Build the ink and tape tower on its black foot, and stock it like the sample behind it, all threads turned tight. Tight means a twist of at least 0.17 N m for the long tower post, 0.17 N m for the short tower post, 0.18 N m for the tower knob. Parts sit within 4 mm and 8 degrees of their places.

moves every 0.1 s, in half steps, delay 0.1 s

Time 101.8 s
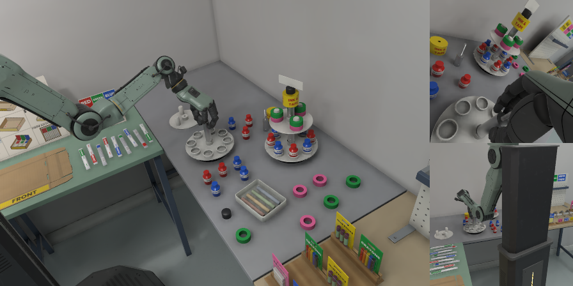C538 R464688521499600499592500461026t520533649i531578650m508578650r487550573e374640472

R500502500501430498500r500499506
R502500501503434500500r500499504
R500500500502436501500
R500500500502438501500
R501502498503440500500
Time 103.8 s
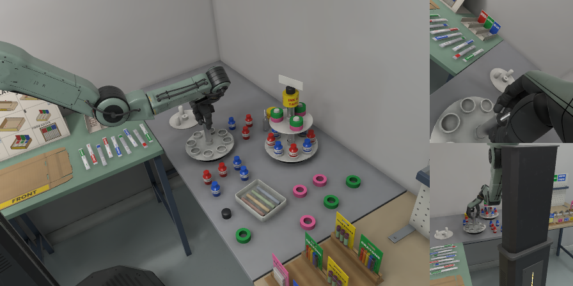C538 R464688521500600500442500581027t520533649i531578650m508579650r487549580e408621466

R500498500500460500500
R498498499499474502500
R500498500
hold
hold
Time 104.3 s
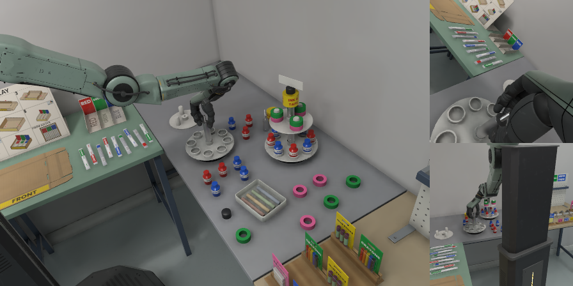C538 R464688521499600500426500567027t520533649i531578650m508579650r487549580e414612471

Rt500502500i500497500m500499500
R500500500500502500500t500506500i500494500m500496500
Rt500506500i500493500m500495500
R500500500500502500500t500501499i500493499m500495500
Ri500498499m500495500
R499500502500506500500m500495500
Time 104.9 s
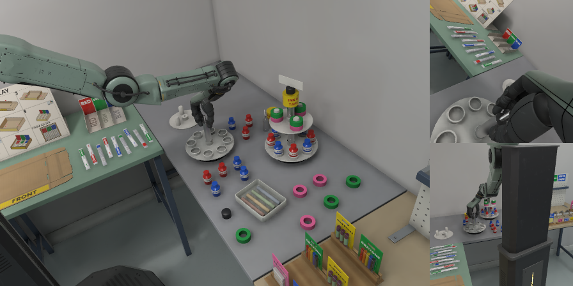C538 R464688521500600500427500569019t520535649i531572651m508573650r487549580e414612470

R500500500500522500500t500503499i499497499m500500499
R501500498500540500500t500508499i499495499m500499499r500500499
R500500497500552500500t501512498i499494499m500498499r500500496
R498500499501560498500t502512497i499493498m500496498
R499500502501566498500t503512497m500495498r500500496
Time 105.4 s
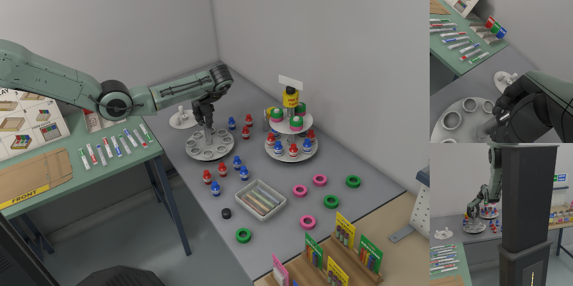C538 R464688521499600500448500586017t518536649i531572650m508572650r487549578e406623465

R499502502500570500500t503513496i498492497m500494497r500500497
R499502502500576500500r500500497
R499500502498576499500r500501497
R500500500498574499500i499493498r500501497
R499502502501572498500
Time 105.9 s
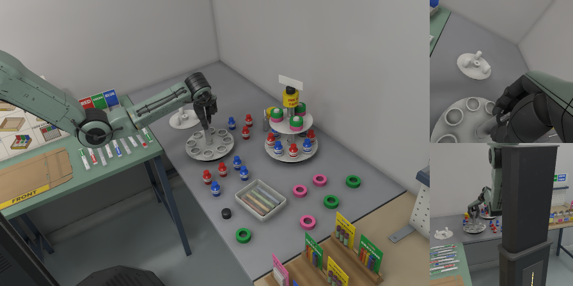C538 R464688521499600500520501598016t518536648i531571650m508571649r487549572e383640457

R497500500501568498500t504513497r500501497
R497500500498564499500
R499502502498562499500
R499502502498562499500t505513497r500501499
R499502502498562499500
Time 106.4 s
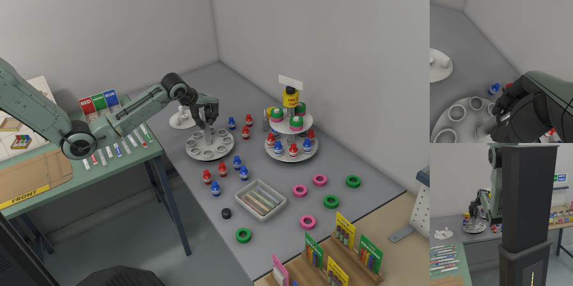C538 R464688521500600501570500571016t518536648i531571650m508572649r487551568e372645455

R498502503498560499500
R498502503497560500500
R498502503497562500500
R498502503497564500500
R498502503497566500500
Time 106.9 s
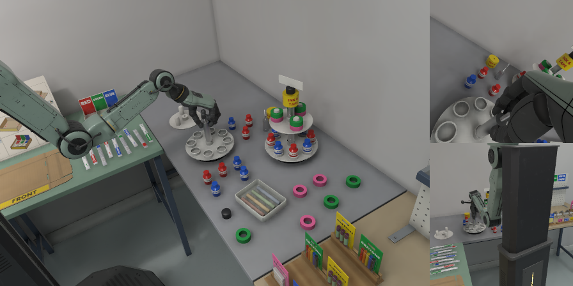C538 R464688521500600501599500514016t519536648i531571650m508572649r487551568e368645461

R498502503497568500500
R499502504497572500500
R499502504497576500500
R499502504497578500500
R499502504496578502500
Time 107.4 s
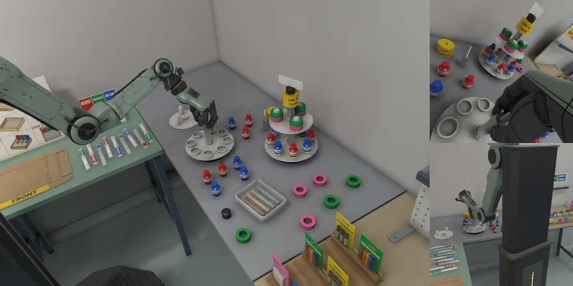C538 R464688521501600501589500455016t519537648i531571650m508572649r487551568e374640471

R499502504498578503500
R500500503498574503500
R500500503498566503500
R499502504499562502500t506513497i498492497m499495498
R500500503499554502500
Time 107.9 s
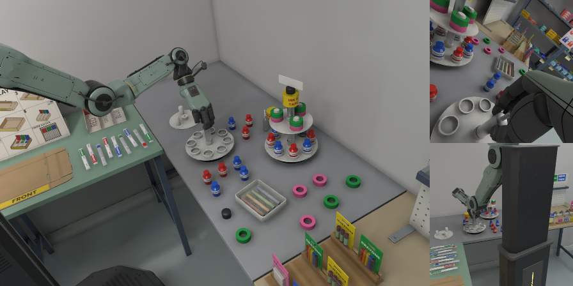C538 R464688521501600501539500408016t519537648i532571650m508572649r487551568e388626486

R500500503499544502500
R500500503499526502500
R499500502500510503500
hold
hold
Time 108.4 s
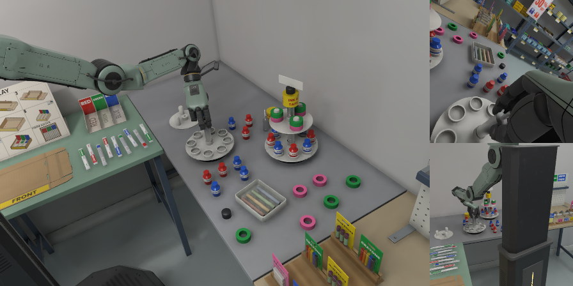C538 R464688521501600500506500400016t521537649i531572650m507572649r487551568e397614493

R500500503499498502500t503511497m500496499
R500500503499496502500t501505499i499496499m500498500
Rt500499500i500501500m500500499
R502500501500492500500m500501500
R502502501500474500500t500499500
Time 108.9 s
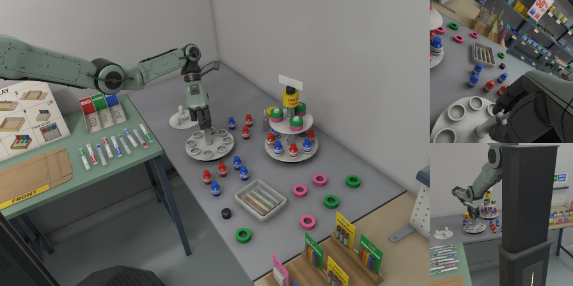C538 R464688521500600500508500400018t521536649i531573651m507572650r487551568e397614493

R500500500500456500500t500499500i500501500m500501500
R499500502500444500500t500498500i500502500m500502500
R500500500500436500500t500497500i500503500m500503499
R500502500501430498500t500498500m500503499
R498502499501424498500
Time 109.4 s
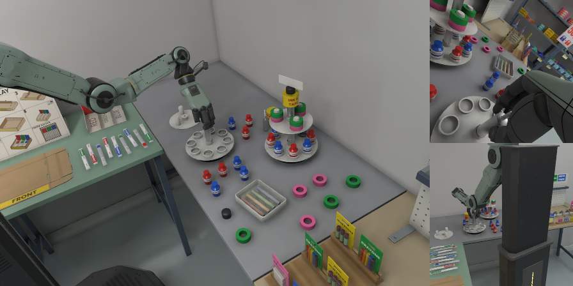C538 R464688521499600500548500412023t521534649i531576650m507576650r487551568e386628485

R498502499500420500500i500502500r500499503
R498502499500420500500t499501500m500501501r500498507
R500502497501422498500i499501500m501501501r500497508
R501500498501426498500r500499507
R500500500503430500500r500499505
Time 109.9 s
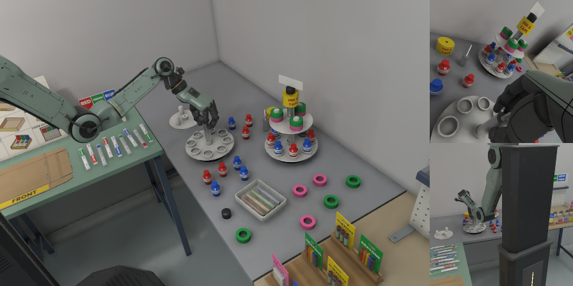C538 R464688521500600499595500468026t520533649i531579650m508578650r487549574e372642469

R500502500503434500500r500500503
R500502500502436501500
R500502500502438501500
R501502498503440500500
R501502498503440500500
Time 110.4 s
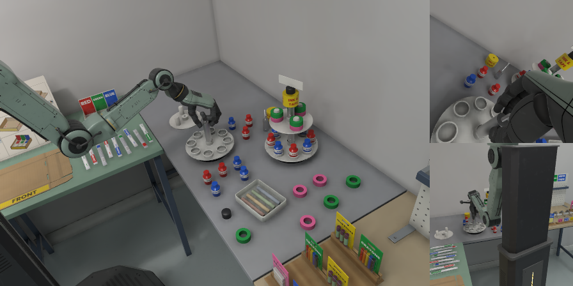C538 R464688521500600499595500530026t520534649i531579650m508579650r487548579e368646459

R500500500502440501500
R500500500502440501500
R500500500502438501500
R500500500500436503500
R500500500500436503500
